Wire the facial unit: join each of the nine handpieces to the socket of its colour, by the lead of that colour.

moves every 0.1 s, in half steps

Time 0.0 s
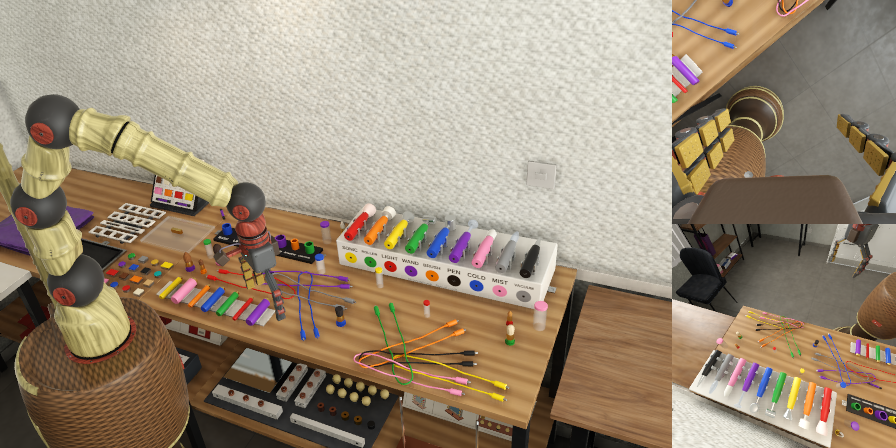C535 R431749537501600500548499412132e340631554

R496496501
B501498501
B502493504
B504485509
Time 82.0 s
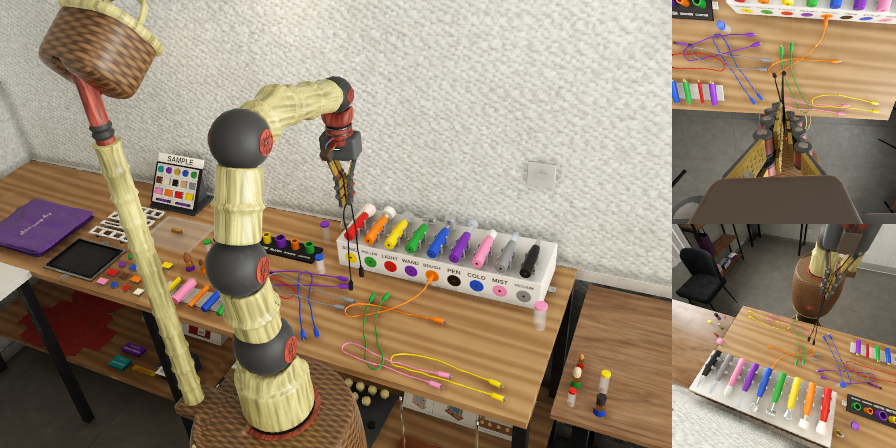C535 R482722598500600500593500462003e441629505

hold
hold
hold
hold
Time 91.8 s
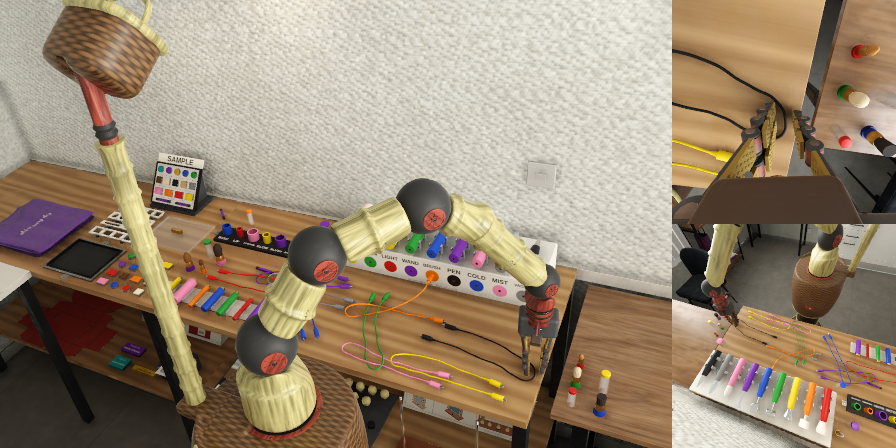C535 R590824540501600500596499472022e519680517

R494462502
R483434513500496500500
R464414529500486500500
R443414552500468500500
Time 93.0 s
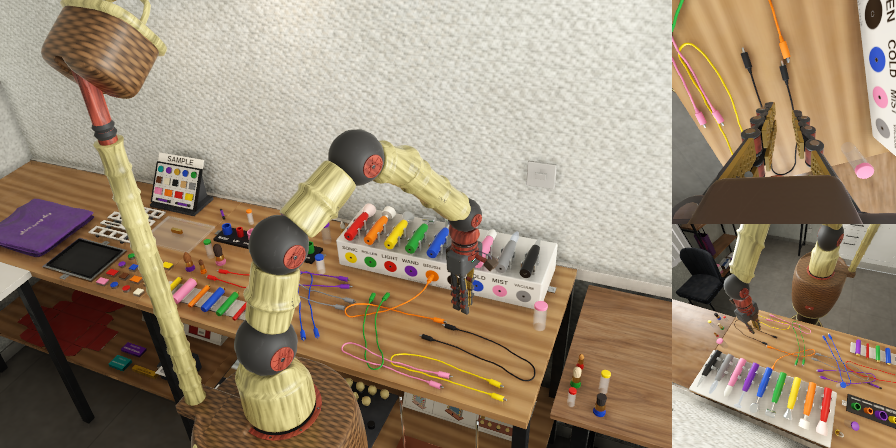C535 R550797578501600499565500576022e489657530

R437480554501460502500
R463488531501480502500
R485494512
hold
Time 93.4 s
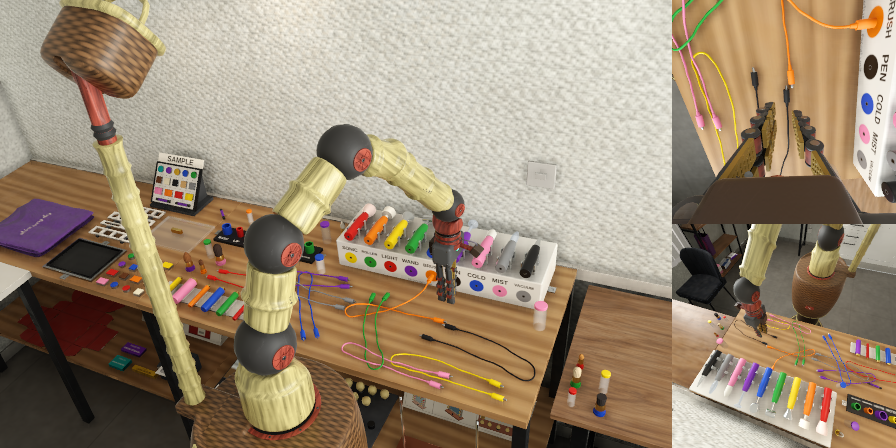C535 R543795584500600499555500584022e484655533

hold
hold
hold
R500514500
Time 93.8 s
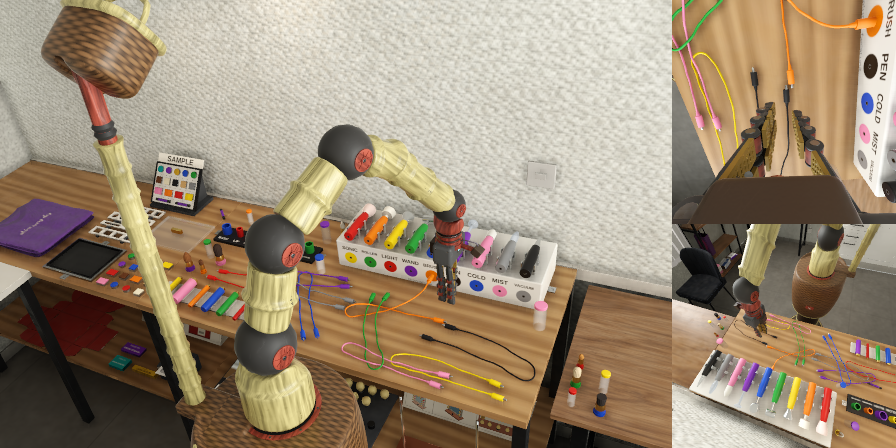C535 R543795584500600500555500584022e484655533

R504534499502498499500
R507558497
R512572498
R509578495
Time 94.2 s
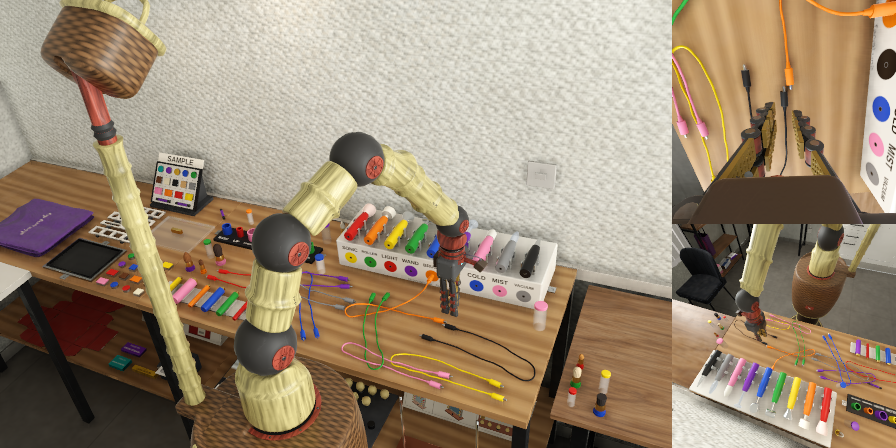C535 R545809584500600500554500584022e490662537

R505574496
R501560497
R499548498
R497534499
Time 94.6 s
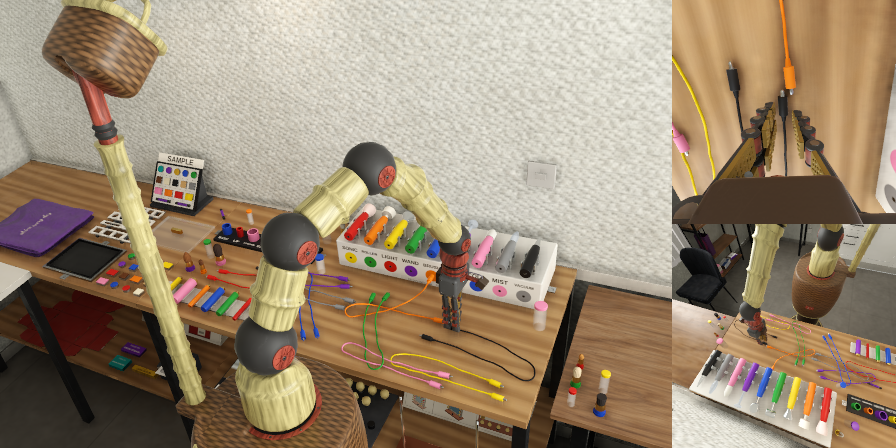C535 R546821583500600500554500584022e495670541

R497524499
R497510499
hold
hold
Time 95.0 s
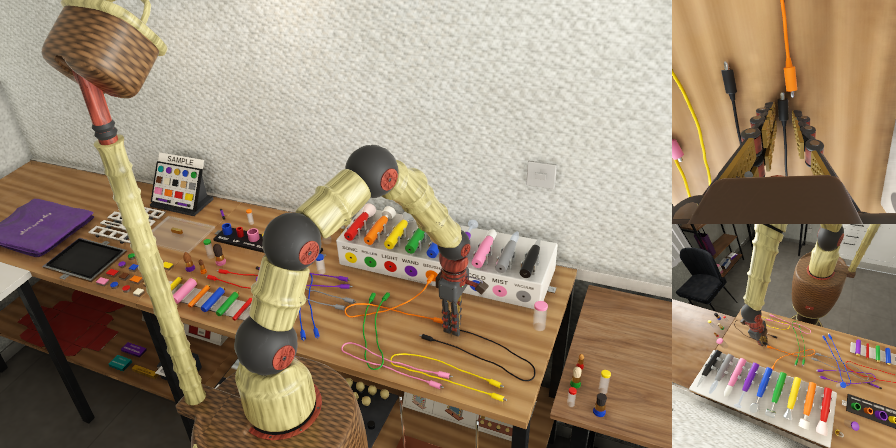C535 R546824583500600500554500584022e496672542

R497496499500498500478
hold
R500498500500500500500
hold
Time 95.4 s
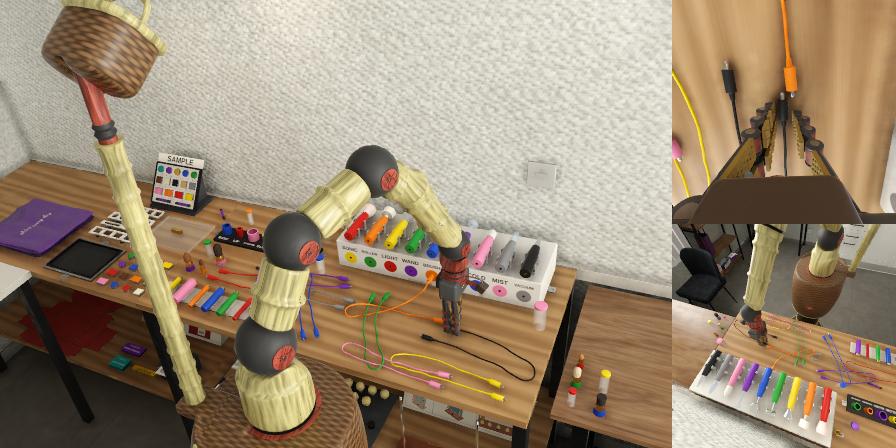C535 R546824583500600500554500584022e496672542

R497496499
hold
hold
hold
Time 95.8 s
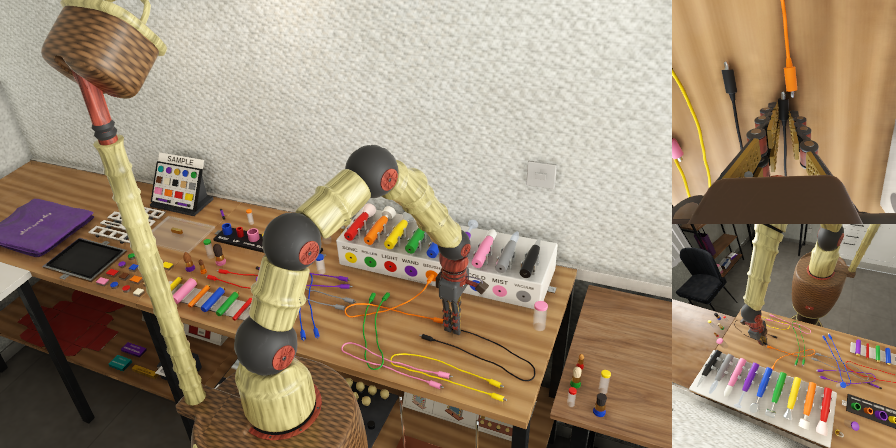C535 R546824583500600500554500584013e496672542

hold
hold
hold
hold
R497474499
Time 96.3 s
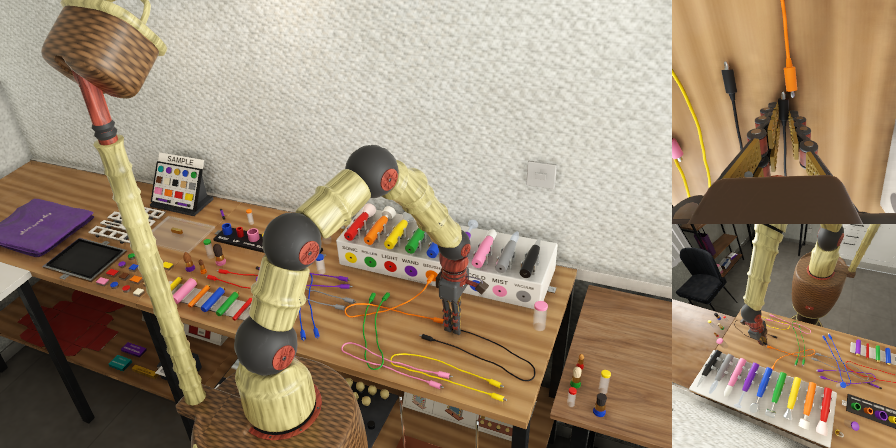C535 R546824583500600500554500584013e496672542

R497450499500504500500
R500424500500522500500
R500416500500544500500
R501422502500564500500
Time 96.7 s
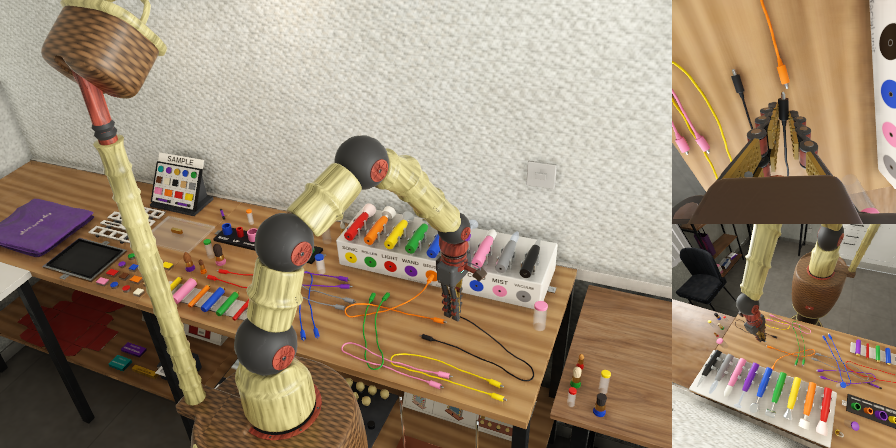C535 R546809583501600501571499571013e492664538

R503436503500576500500
R509450507500580500500
R511460511500580500500
R496486519500580500500
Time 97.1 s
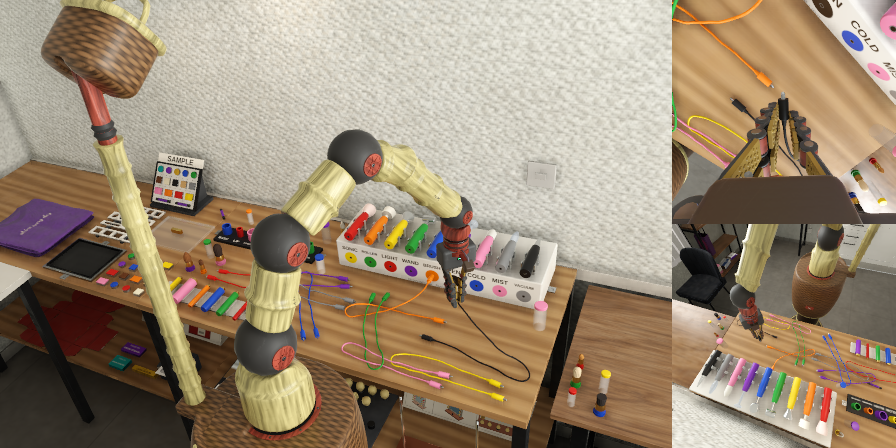C535 R548800585501600501598499521013e489659535

R480510527502580499500
R466528530502580499500
R465530537503578501500
R476532561503560501500
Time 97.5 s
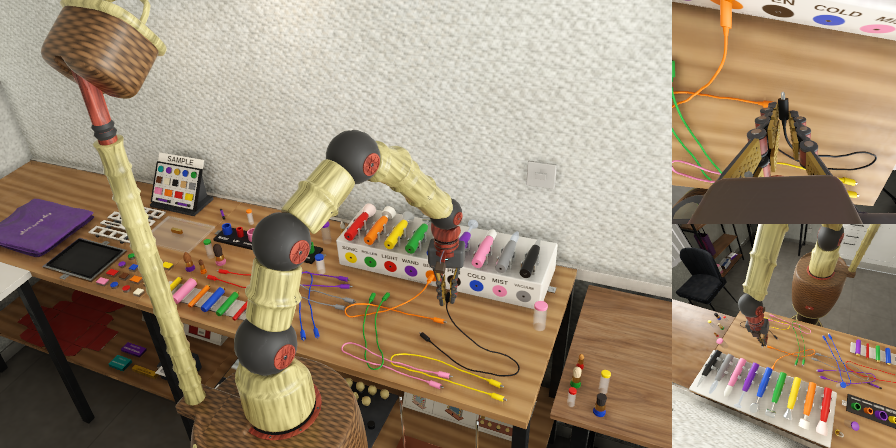C535 R542806593501600501594500465013e488662540

R493534582500538500500
R511534586500518500500
R520528574
R520522552
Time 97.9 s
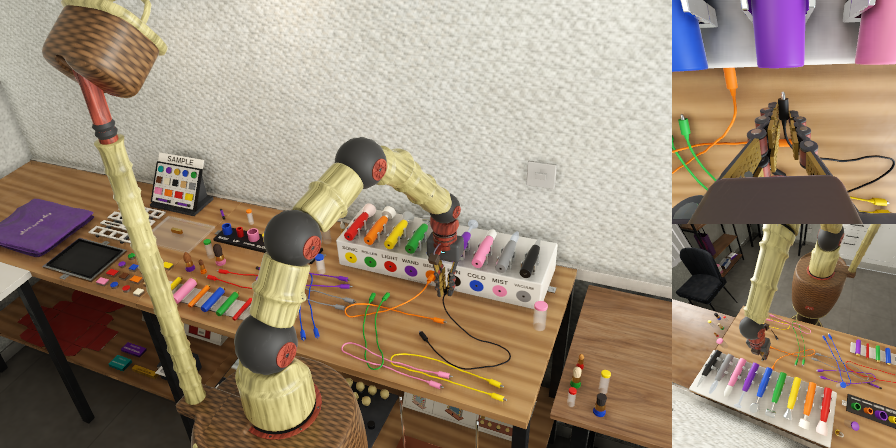C535 R545813610501600501589500454013e491672551

R516514530
R506508510
hold
hold
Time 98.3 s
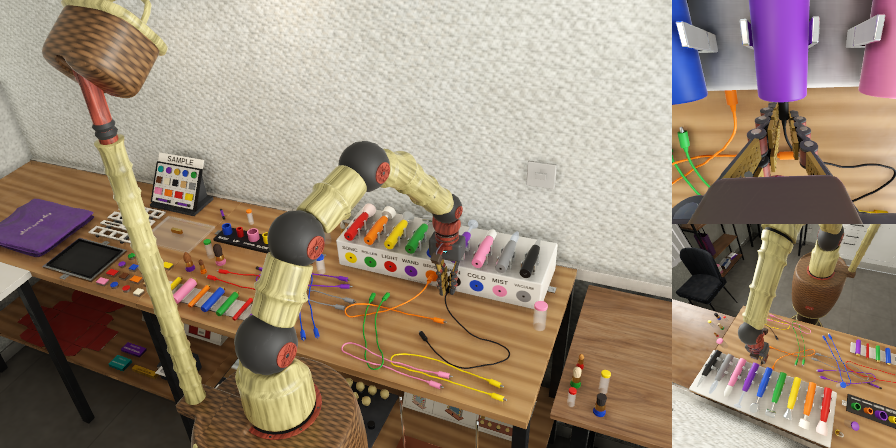C535 R547815613501600502589500454013e493676554

R499496498
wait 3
R499496498
hold
hold
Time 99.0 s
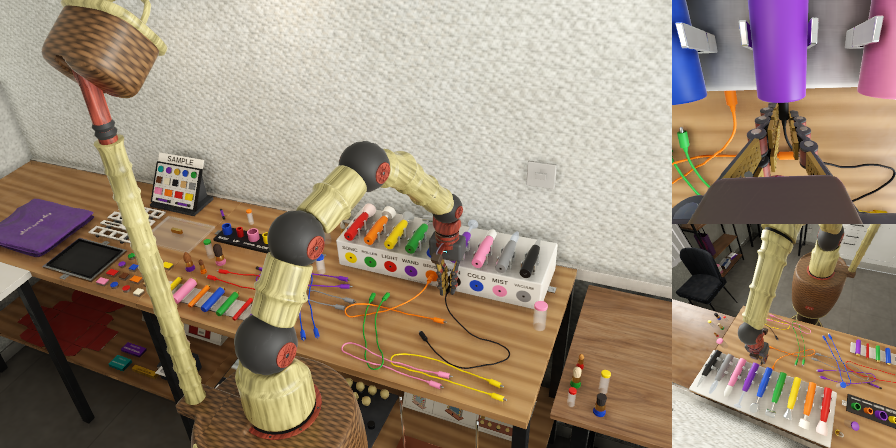C535 R547815613501600502589500455013e493676554

R500496500
R501496504
R505496507
R505498509
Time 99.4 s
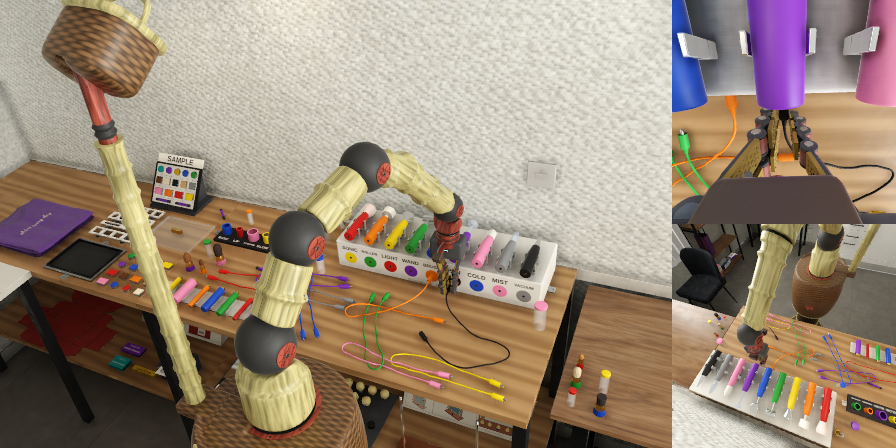C535 R548815614501600501589500455013e493677554

R504498509
R504496509
R504494509
R503494507502502499500
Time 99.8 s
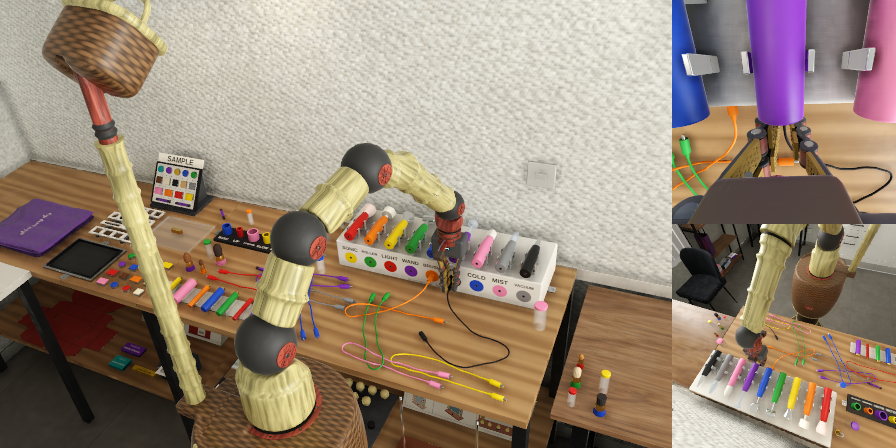C535 R549815616501600501589500454013e494678556

R504494509
R506494510504500499500
R508492514
R510490515505500496500
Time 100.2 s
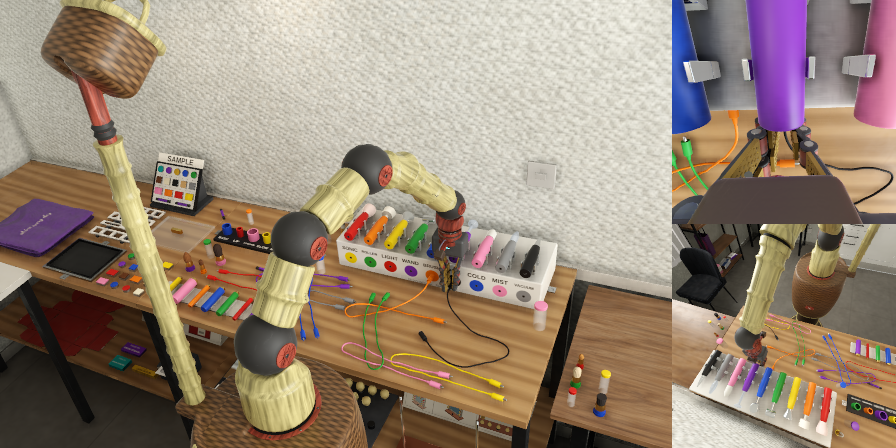C535 R549815617500600501589500454013e494679556

R511490517
R512488521507500495500
R512488519
hold
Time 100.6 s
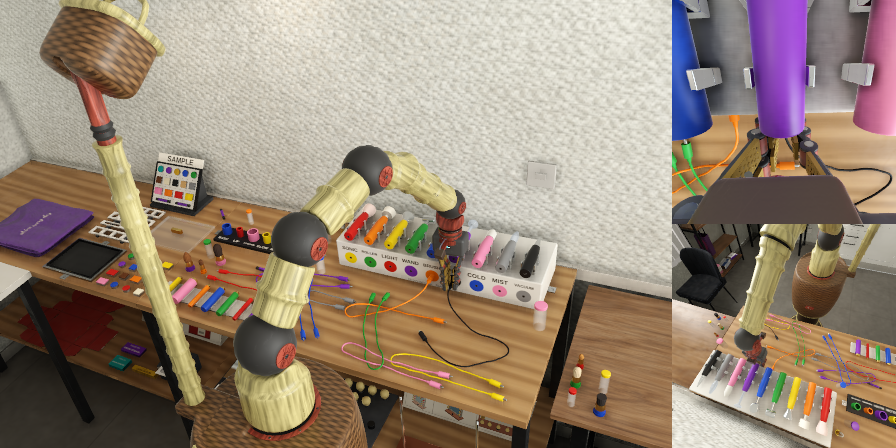C535 R549815618501600502589500454013e495680557

hold
hold
R503492503503500497500
R497494493501500497500
R496494489
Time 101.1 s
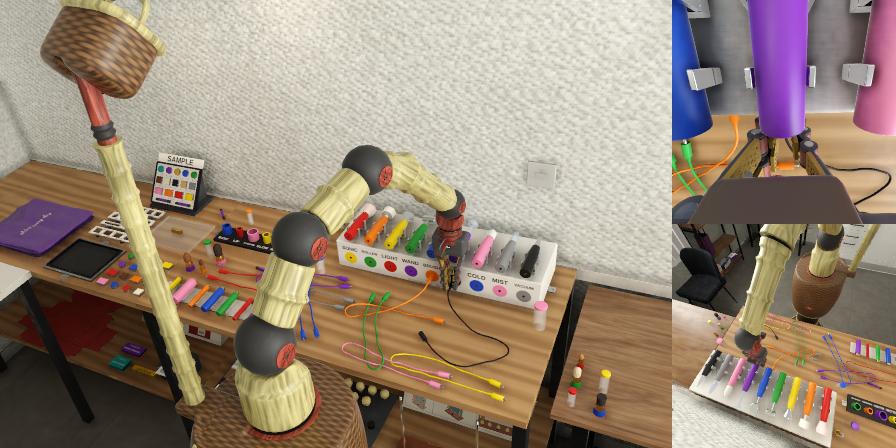C535 R549815618501600502589500455013e494679557

hold
hold
R498494494
R498494494500500500500
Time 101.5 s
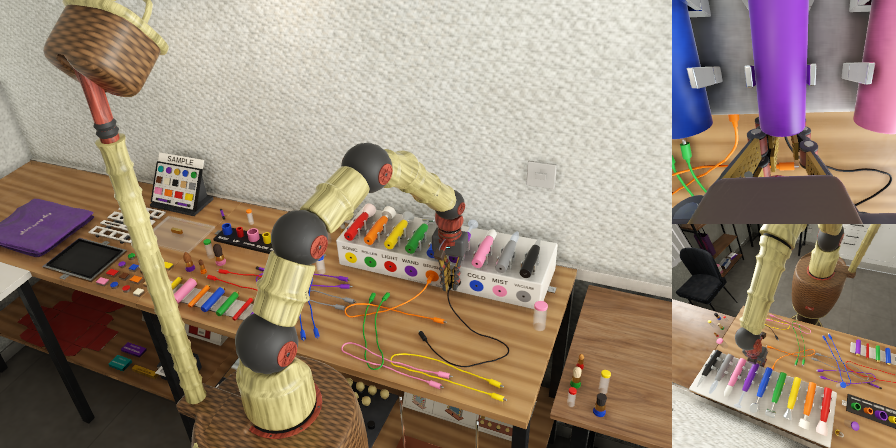C535 R549815618502600502589500455013e494678556

hold
R498494494
R498494494500500500510
hold
hold
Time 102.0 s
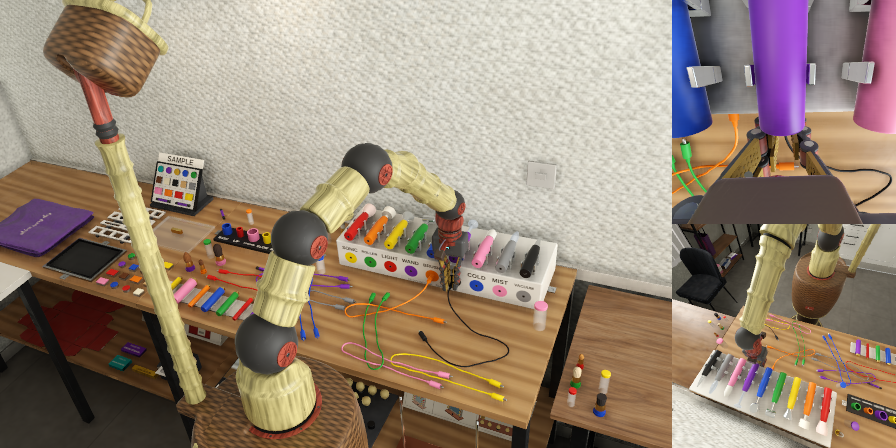C535 R549815618501600503589500455013e494678556

hold
hold
hold
R498498501
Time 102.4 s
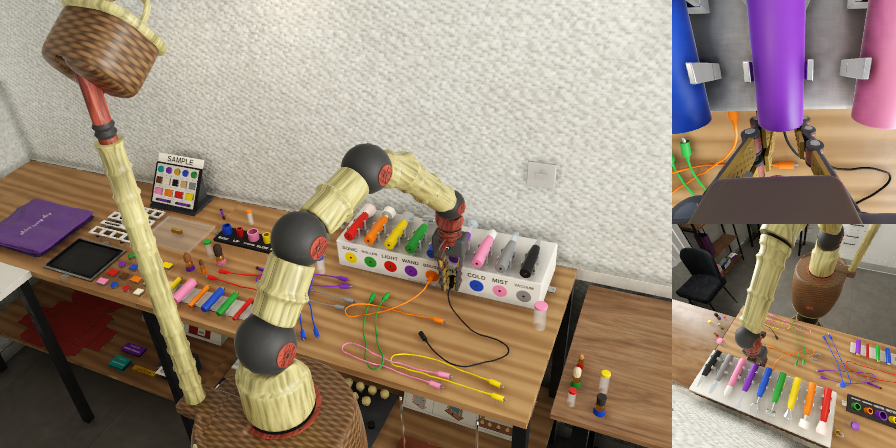C535 R549815617501600502589500455023e494678556

R493484494498502501500
R488464485
R462450485
R430448486
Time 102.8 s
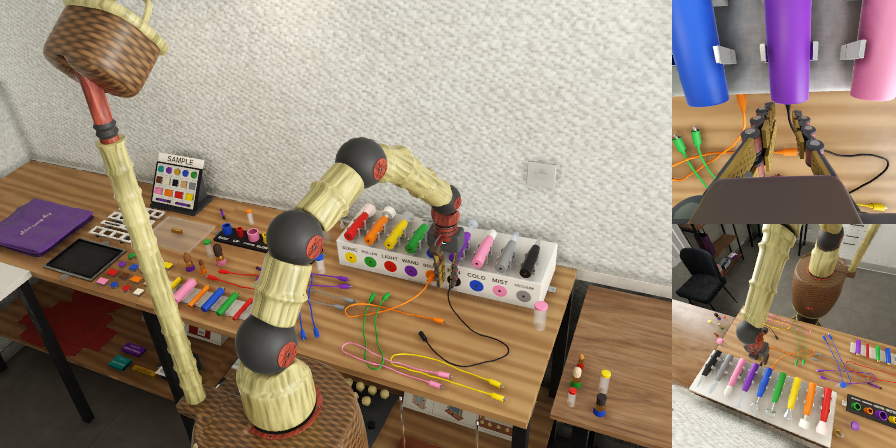C535 R544808615501600502589500454023e491673553

R404454496498504501500
R393460506498508501500
R387466513497510503500
R387466513497510503500
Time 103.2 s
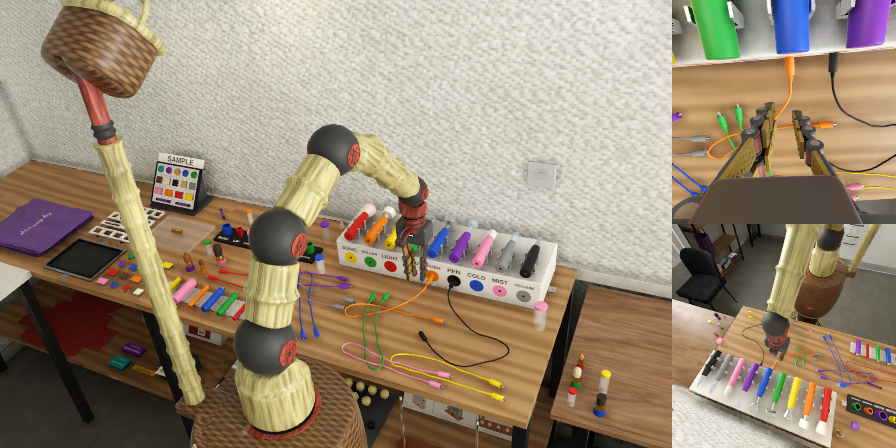C535 R522801617501600501586500449023e478663551

R392466514497510503500
R397466511499510503500
R417472508
R442480505499504503500
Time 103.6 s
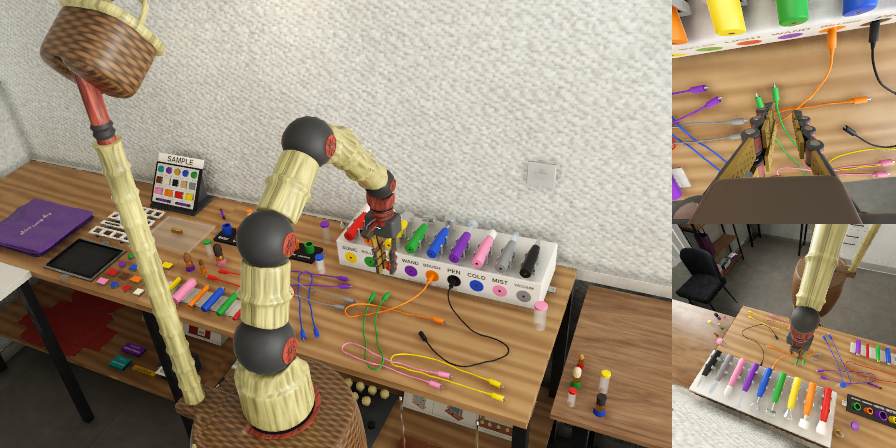C535 R502795619501600500583499445023e466656550

R471490503
hold
R499496498
hold
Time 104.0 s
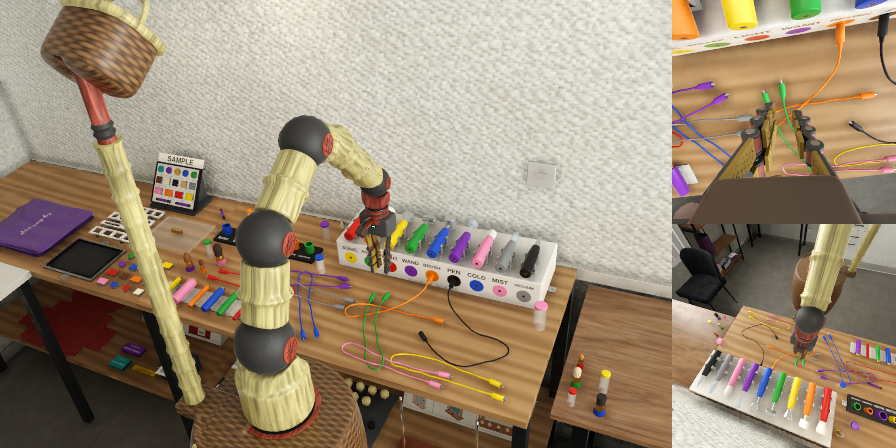C535 R500794620500600499583500444023e465656550

hold
hold
hold
R502498495
hold
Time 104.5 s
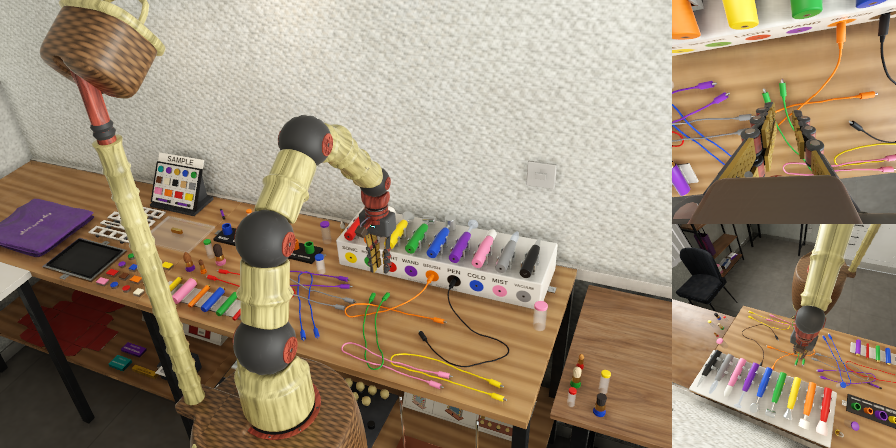C535 R500794620500600499583500444023e465656550

hold
hold
R500514500
R500534500502496499500
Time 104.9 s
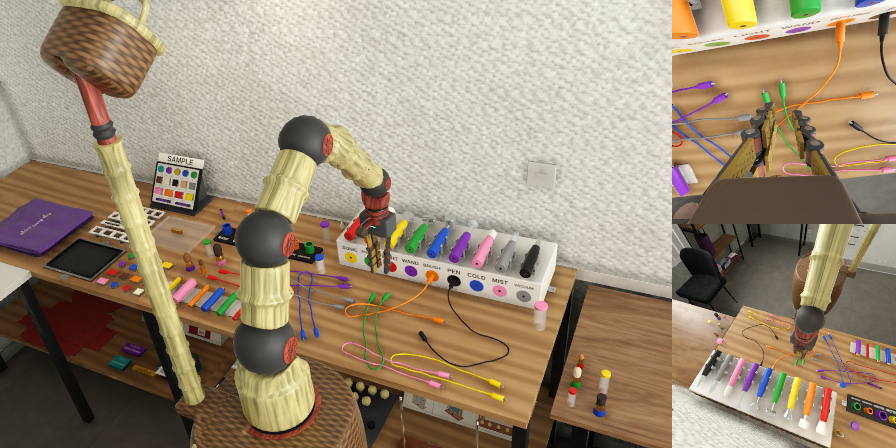C535 R500795620500600499583500444023e465656550

R501560502502492499500
R501576504502490499500
R501580502
R502574499502496499500
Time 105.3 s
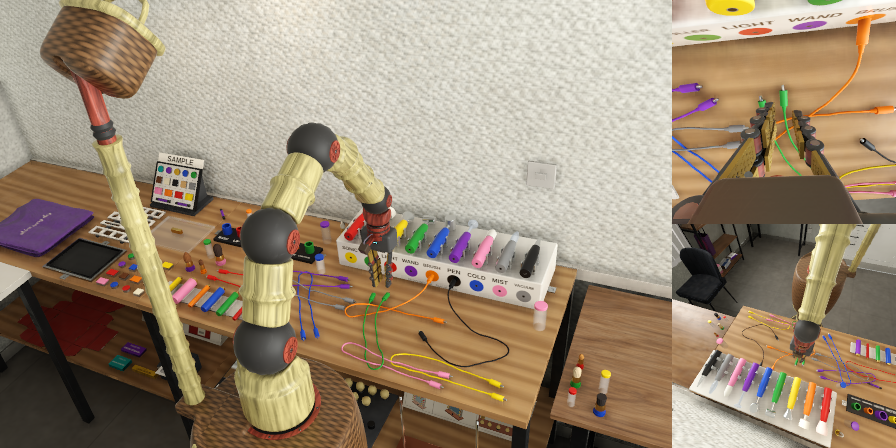C535 R500811621500600500586500449023e468665557

R501562497
R501550497
R501536497
R499526496
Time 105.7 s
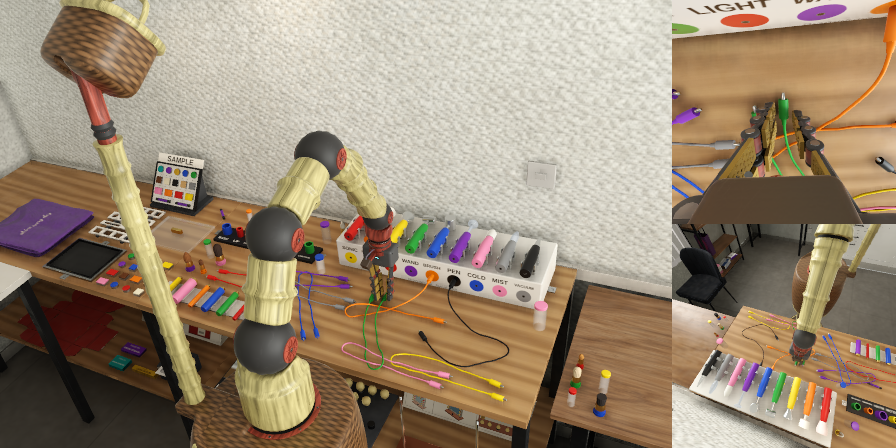C535 R500823621500600500586500449023e470672562

R499512498
hold
R501496497
R501496497500500500477
R501496497
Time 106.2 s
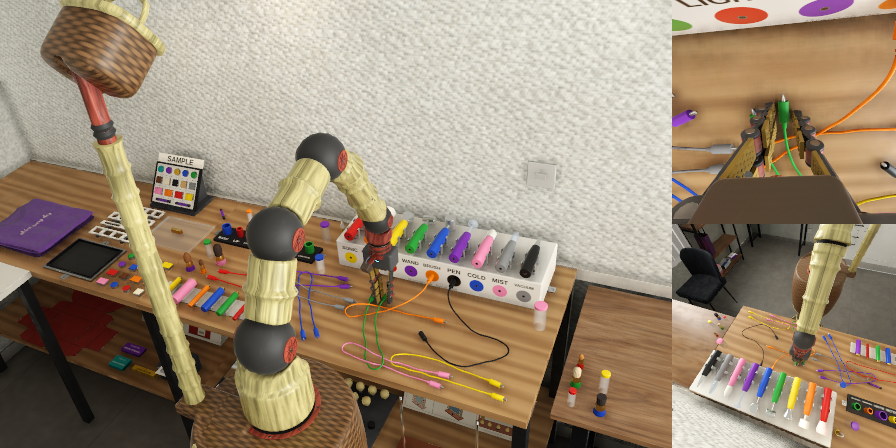C535 R500824621500600500586500449023e471673563

hold
hold
hold
hold
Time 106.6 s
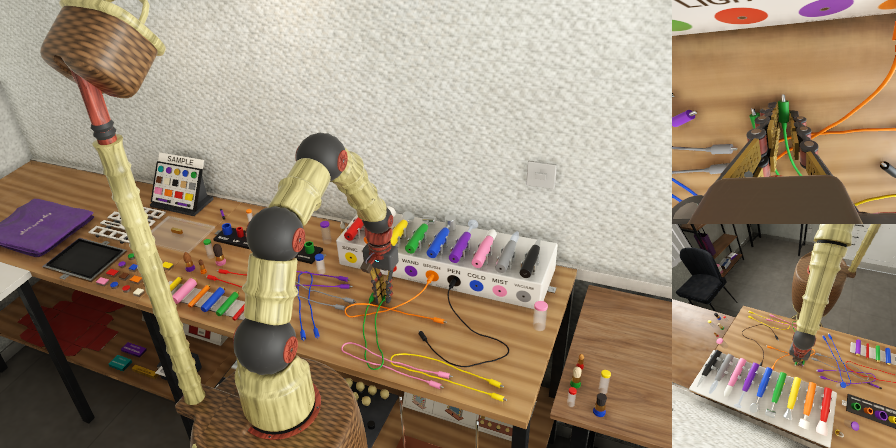C535 R500824621500600500586500449013e471673563

hold
hold
hold
hold
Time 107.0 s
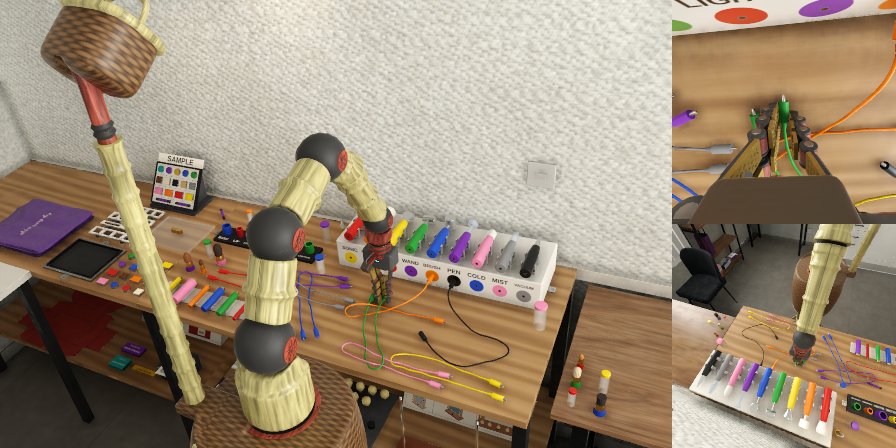C535 R500824621500600500586500449012e471673563

R499474496
R496446495
R482410487
R468388478
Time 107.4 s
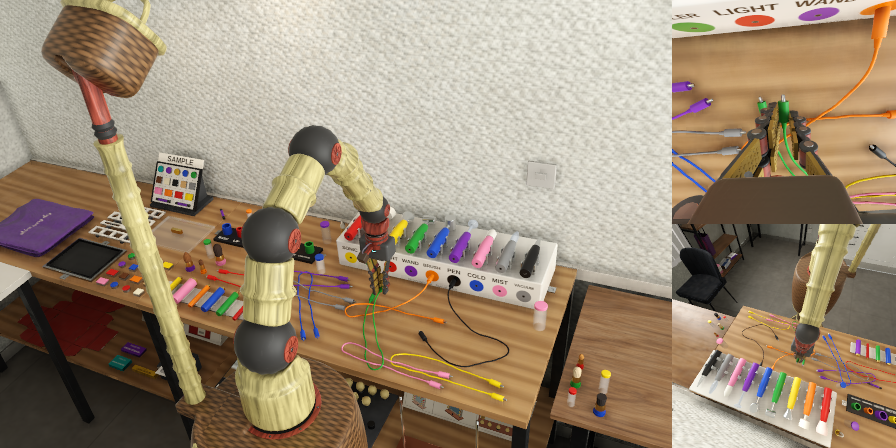C535 R498812619500600501586500449012e468666558

R449378468
R436382460
R425390454
R419396450498498501500
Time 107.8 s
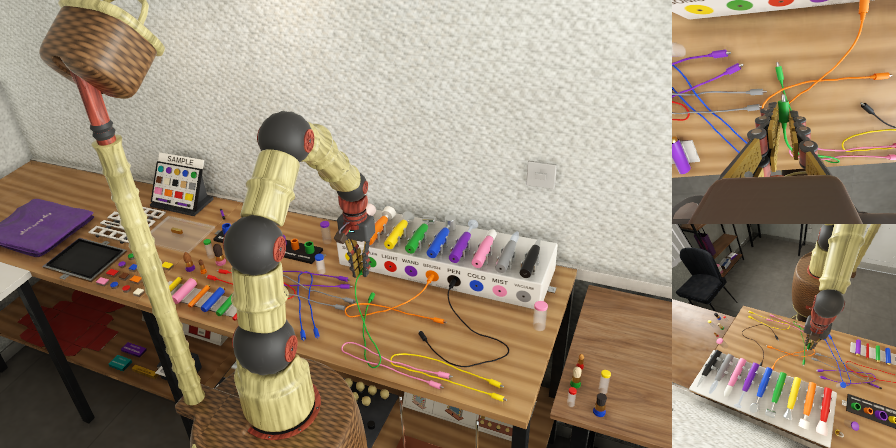C535 R484788611501600501586500450012e456649542

R414402447
R411406446
R408408443
R406410444499498503500
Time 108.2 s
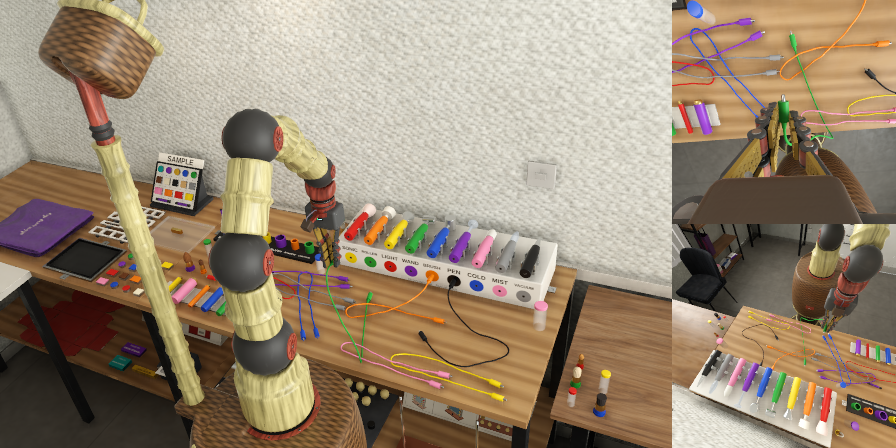C535 R465769600502600502587499450012e444637522

R406410444
R411418451
R435454482
R471502520499498503500
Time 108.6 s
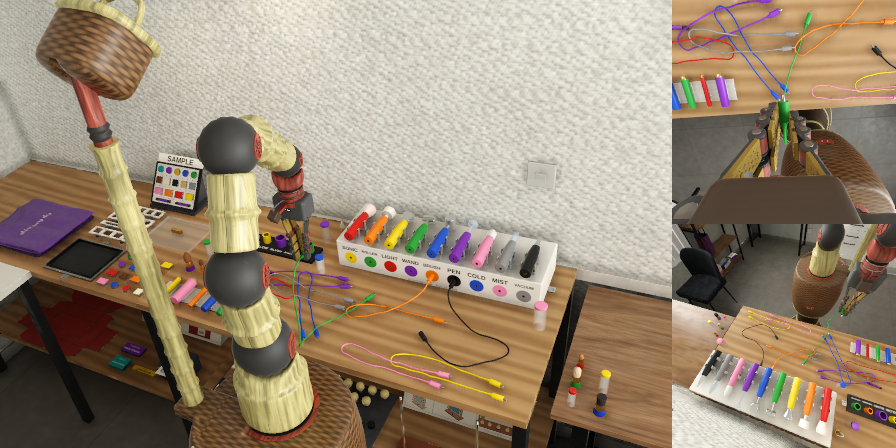C535 R449757594501600502587500451012e437631505

R518550553
R552580570
R568590572
R571590569504498499500
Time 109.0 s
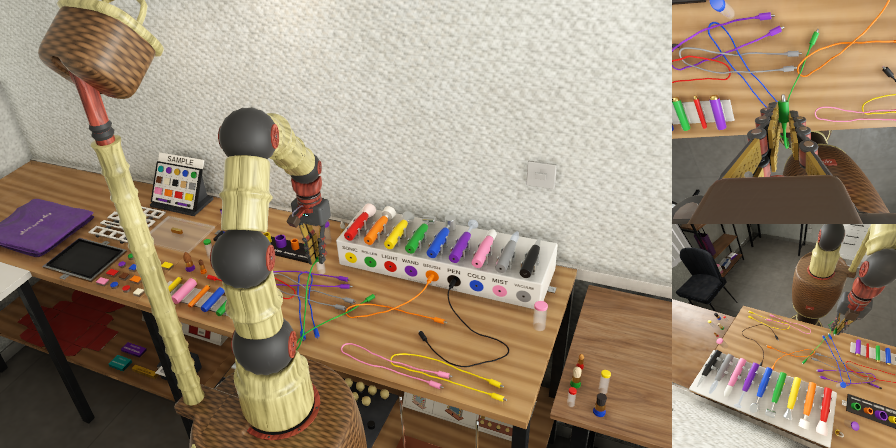C535 R459774609500600500588500452012e442638526

R569588570
R568590571
R565592576
R564592578
